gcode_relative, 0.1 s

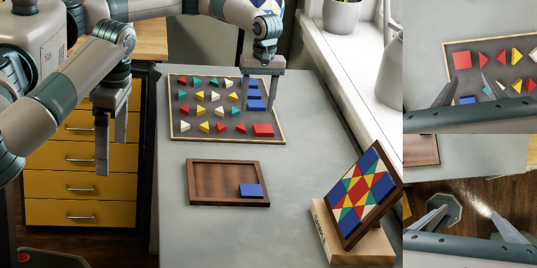R 381 -352 227, 0 0 -100, 0 -100 0, 128. L 656 296 67, 0 0 -100, -97 -26 0, 69. Camera 706 -1547 967, -10 87 -48, 98 16 8

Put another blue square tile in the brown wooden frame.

T2 G91 G1 X-1.3 Y22.0 Z-2.6
